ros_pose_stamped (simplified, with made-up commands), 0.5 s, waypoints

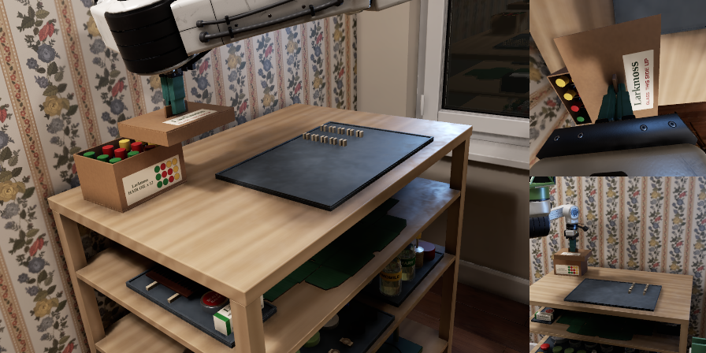R 836 62 184, 1 1 -100, -100 -8 -1, 5. Base. Camera 50 644 412, 64 -67 -38, -74 -66 -8
pose: {position: {x: 0.8358, y: 0.0617, z: 0.1840}, orientation: {x: -0.733, y: 0.680, z: 0.000, w: 0.004}}
gripper: {position: 0.0053}
base: {forward: 0.0000, left: 0.0000, turn_left: 0.000}

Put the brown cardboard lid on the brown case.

pose: {position: {x: 0.9176, y: 0.1142, z: 0.1753}, orientation: {x: -0.733, y: 0.679, z: -0.003, w: 0.025}}
gripper: {position: 0.0062}
base: {forward: 0.0001, left: 0.0001, turn_left: 0.000}
